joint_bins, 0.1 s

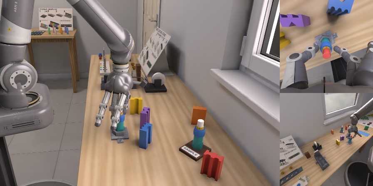R joints -14 8 -36 131 -12 51 97, 401 -143 97, -4 -5 -100, -69 -72 6, 47, tips 0 -36 175, 30 125 157, 0 34 178, -30 124 158. Torso joints 629. Base. Camera 125 -912 557, 39 82 -41, 91 -42 2

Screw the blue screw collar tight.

132 125 132 130 126 125 91 80 128 128 128 128 128 128 128 128 128 128 128 128 128 128 128 128
